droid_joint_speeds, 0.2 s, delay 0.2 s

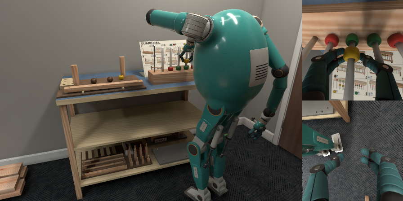R joints -33 17 -15 52 136 -15 -15, -99 -324 413, 30 13 -94, -24 -95 -21, 39, tips 0 -29 145, 12 28 147, -12 28 147. L joints 105 27 -91 119 58 -71 8, 373 -92 948, 45 -24 -86, 44 90 -2, 30, tips 0 23 145, 12 -26 147, -12 -24 146. Torso joints 485. Base. Camera -697 1055 1237, 74 -56 -37, -61 -79 -1

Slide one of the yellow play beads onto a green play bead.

[0.00, 0.00, 0.00, 0.00, 0.00, 0.00, 0.00, 0.69, 0.000, 0.000, 0.000, 0.000, 0.000, 0.000, 0.000, 0.000, 0.000, -0.03, -0.03, -0.03, -0.02, -0.05, 0.01, 0.02, 0.88, 0.000, 0.000, 0.000, 0.000, 0.000, 0.000, 0.000, 0.000, 0.000, 0.000, 0.000, 0.000, 0.00]
